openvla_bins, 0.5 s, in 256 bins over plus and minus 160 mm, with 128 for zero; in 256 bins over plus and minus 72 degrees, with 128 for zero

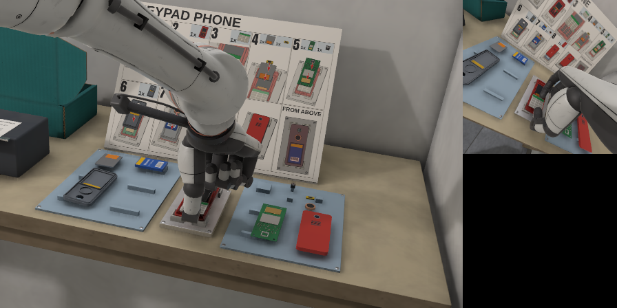R -51 89 907, -12 90 42, 23 -39 89, 17, tips 24 39 154, 24 91 156, 9 63 92, -14 60 81, -31 59 74. Base. Camera 486, 10 -90 -42

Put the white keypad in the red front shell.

128 128 128 128 128 128 37 128 124 129 128 133 129 128 128 128 128 128 128 128 128 128 128 128 128
